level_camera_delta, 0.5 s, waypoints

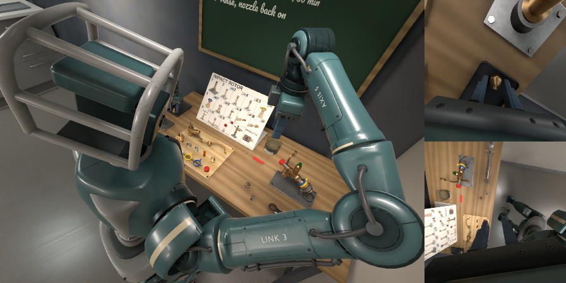R 192 346 374, 1 100 0, -26 0 -97, 28. L -192 825 1031, 0 100 -1, -96 0 28, 32. Base. Camera 850, 5 73 68, 100 -7 0

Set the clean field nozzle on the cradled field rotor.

R500500500 L500508500501500500468 B500500500
